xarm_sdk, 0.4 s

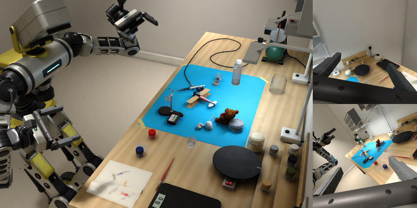R 377 -277 272, 46 88 -12, 80 -47 -38, 110. L 434 174 419, 87 -49 -7, -48 -79 -38, 110. Camera 972 -964 935, -32 76 -56, 92 39 1
right.set_servo_cartesian([376.9, -277.0, 272.1, -107.1, -66.8, -11.9])
right.set_gripper_position(850)
left.set_servo_cartesian([434.0, 173.6, 418.9, -100.2, -67.2, -110.3])
left.set_gripper_position(850)

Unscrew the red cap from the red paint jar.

right.set_servo_cartesian([377.1, -277.1, 229.3, -107.0, -66.7, -12.0])
left.set_servo_cartesian([434.2, 173.5, 375.2, -100.3, -67.2, -110.2])
